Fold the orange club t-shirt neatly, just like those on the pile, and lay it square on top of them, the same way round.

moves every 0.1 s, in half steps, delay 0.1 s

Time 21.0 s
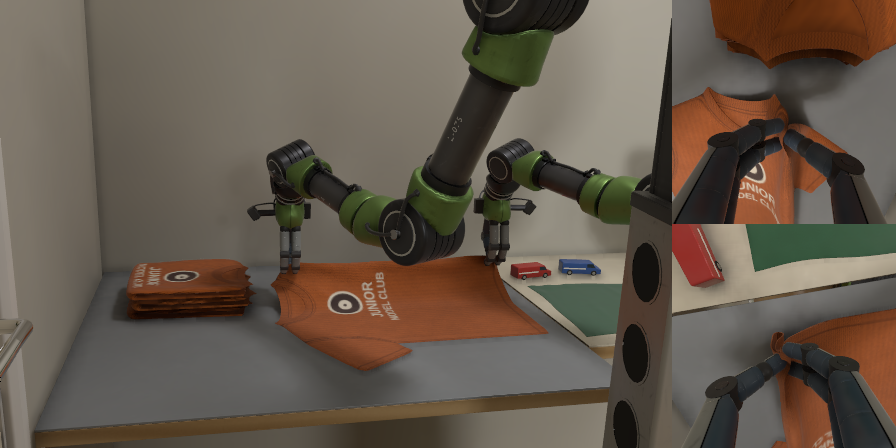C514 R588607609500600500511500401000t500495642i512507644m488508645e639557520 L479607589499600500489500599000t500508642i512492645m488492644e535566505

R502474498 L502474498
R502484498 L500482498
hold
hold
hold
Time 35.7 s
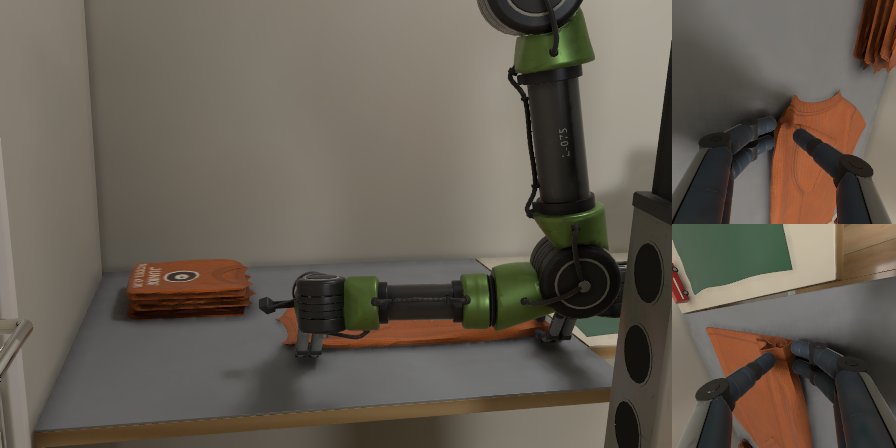C514 R599622546489579560507561421018t500481645i512517646m488517647e686574468 L490621527489579560493439579020t500519646i512483646m488483646e582572471

R502494491t500495500i500505500m500505500 L504494491t500504500i500495500m500495500
R502494489i500504500m500504500 L502494491t500503500m500496500
R502492489t500497500i500504500m500504500 L502492489t500503500i500497500m500497500
R503490487t500497500i500503500m500503500 L502488489t500503500i500497500m500497500
R503484487498500498500 L503484487498500500500
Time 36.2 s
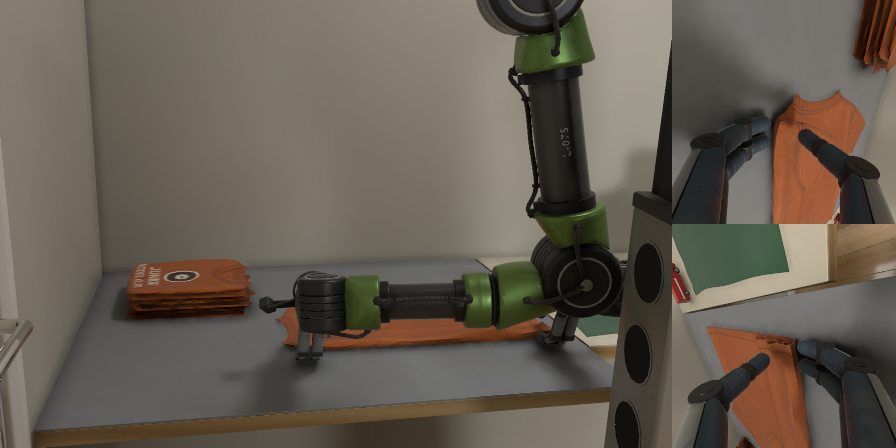C514 R599620545489579560507561421031t500475645i512523646m488523647e687574468 L491620525489579560493439579031t500525646i512477646m488477647e583572472

R503478487496500499500i500502500m500502500 L503478487496500499500i500498500m500498500
R501472487494500499500i500501500 L503472487494500499500t500501500
R502470489491500498500 L502468489491500498500
R501468496489500498500 L501466496489500498500
R500466502487500499500 L500464502489500498500
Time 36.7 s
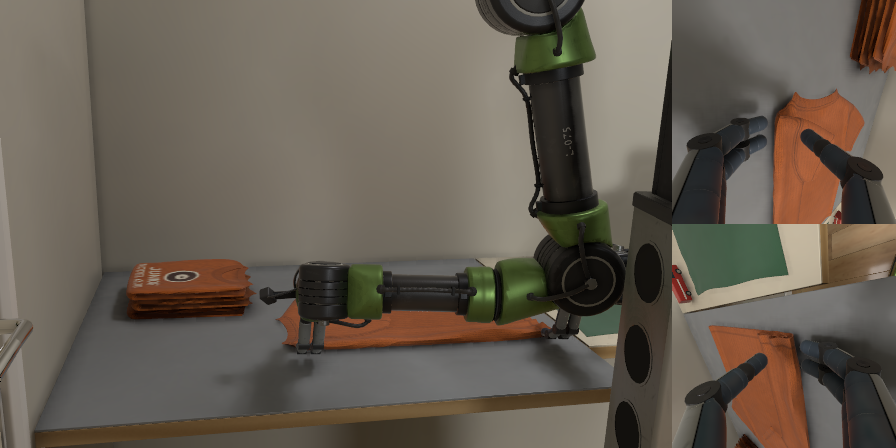C514 R600616542490581558508558419035t500473645i512526647m488526647e688573468 L491616523489581558492442581036t500527646i512474647m488474647e584572473

R498464511487500499500 L500464510487500497500
R497460515485500497500 L497462515485500497500
R497458521483500496500 L497460521483500496500
R496456526481500496500t500501500i500499500m500499500 L494456526481500496500t500499500i500501500m500501500
R495454532479500497500 L495454532479500497500
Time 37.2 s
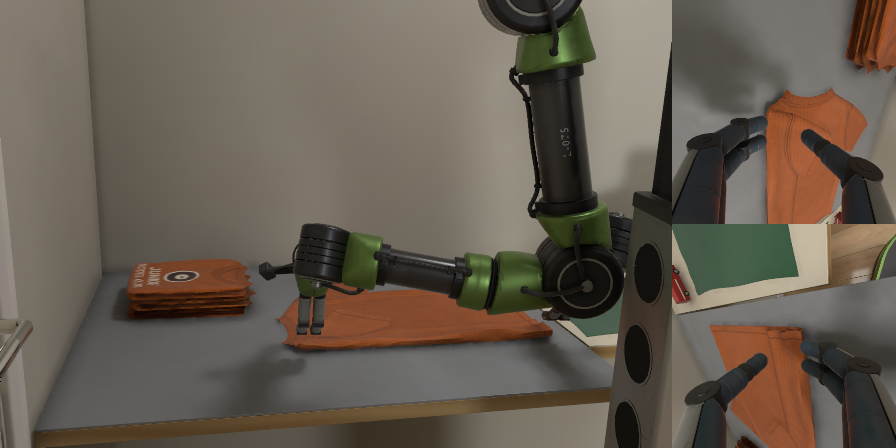C514 R599608545492588547509548413036t500473645i512526647m488526647e683574468 L491608525491588547491452587036t500527646i512474647m488474647e581573470

R493456534479500497500 L493454534479500497500
R496466526485498497500 L496466526485500497500
hold
hold
hold
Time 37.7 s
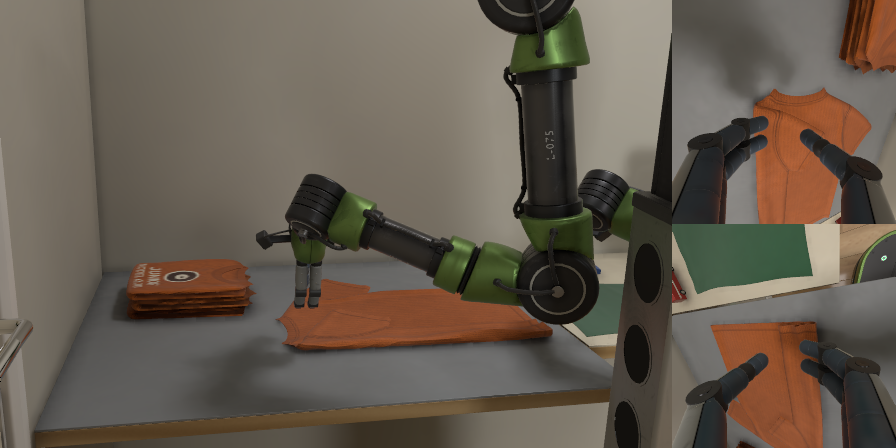C514 R598601550493593537510537408034t500474645i512525646m488525647e677575470 L489601531493593537490462592034t500526646i512475647m488475647e576574469

hold
hold
R500500508498502498500 L501500512498500500500
R498500519496502499500t500501500m500499500 L502500526496500499500t500499500m500501500
R495500532494500499500 L502500545494500499500i500501500
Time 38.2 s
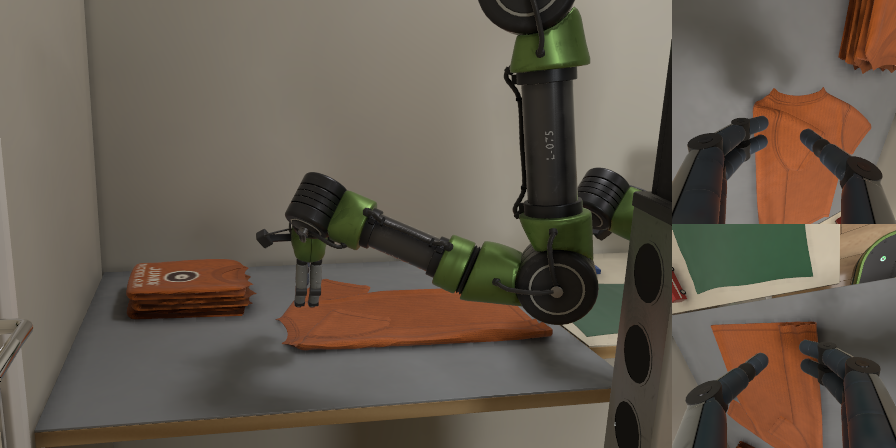C514 R598601551494593536510537408034t500474645i512525646m488525647e675575471 L490601531493593536490463592034t500526646i512475647m488475647e575574468

R495500542492500500500 L501498559492500500500
R494500553489500498500i500499500 L503498575489500498500
R493500559489500498500i500499500 L503500585487500499500t500499500
R491502561489500498500i500499500m500499500 L504500591487500499500i500501500m500501500
R491504561489500498500 L504502591487500499500
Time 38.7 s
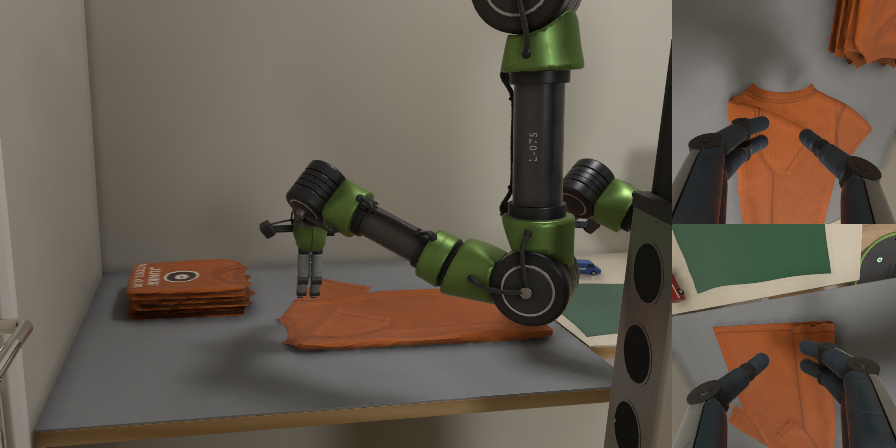C514 R597601561495595530510530405032t500475645i512524646m488524647e667575477 L490601546494596529490471595032t500525646i512476646m488476647e565575470

R491506561487500497500t500504499i500497499m500497499 L506502591489500496500i500501500
R491506561487500497500t500501500i500499500m500499500 L506502591489500496500t500499500
R491506561487500499500t500503500i500498500m500498500 L508502588489500498500t500496499i500503499m500503499
R493506559489500498500t500500501i500499501m500500501 L508502588489500498500t500499500i500501500m500501500
R493506559489500498500t500503500i500498500m500498500 L510504588489500498500t500496499i500502500m500503500
